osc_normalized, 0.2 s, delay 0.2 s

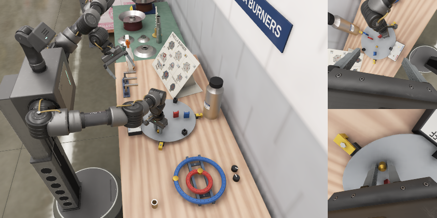R 577 -25 933, 0 0 -100, -68 73 0, 26. L 419 89 1328, 45 -22 -87, -88 -25 -40, 110. Base. Camera 459 -1024 2138, 11 70 -71, 99 -16 -1

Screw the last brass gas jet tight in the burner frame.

[0.000, -0.001, 0.002, -0.002, 0.000, 0.631, 0.52, 0.000, 0.000, 0.000, 0.000, 0.000, 0.000, -1.00, 0.000, 0.000, 0.000]
